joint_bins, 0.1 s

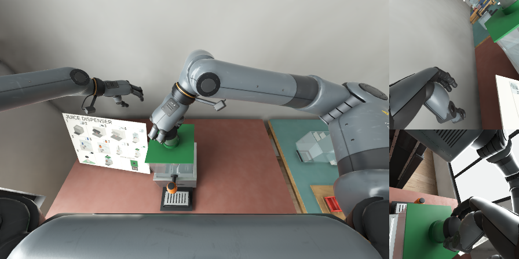R joints 70 46 -57 128 104 -65 -48, 367 84 383, 20 18 -96, -70 71 -1, 49, tips 16 12 124, 26 77 125, 6 78 124, -14 43 56. L joints 68 96 -79 114 125 -24 -55, 579 280 322, 33 -6 -94, -45 87 -22, 55, tips 17 -11 124, 27 -82 125, 6 -83 125, -13 -40 66. Torso joints 743. Base. Head 0 55. Camera 121 -1 747, 58 0 -82, 0 -100 0

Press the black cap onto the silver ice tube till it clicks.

127 128 127 128 127 128 127 90 128 128 128 128 128 128 128 128 128 128 128 128 128 128 128 128 128 128 128 146 128 128 128 128 128 128 128 128 128 128 128 128 128 128 128 128 128 128
